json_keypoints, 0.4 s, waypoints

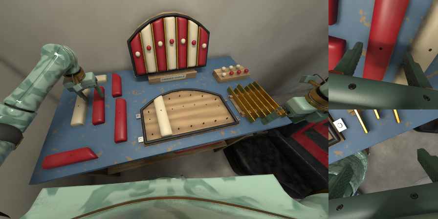R 333 -459 105, 1 -1 -100, -1 -100 1, 110. L 537 335 52, 0 0 -100, -25 97 0, 68. Base. Head -3 57. Camera 166 -4 481, 54 -3 -84, -5 -100 0
{"right": {"points": [332.5, -458.1, 224.6, 333.5, -393.9, 104.2, 332.8, -523.9, 105.0]}, "left": {"points": [537.8, 334.6, 171.9, 526.4, 377.5, 52.1, 548.4, 292.7, 51.7]}, "base": [0.0, 0.0, 0.000], "head": [-0.051, 1.001]}

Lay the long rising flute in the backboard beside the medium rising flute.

{"left": {"points": [538.5, 331.5, 137.5, 528.1, 374.3, 17.6, 550.1, 289.5, 17.4]}, "head": [-0.050, 1.003]}
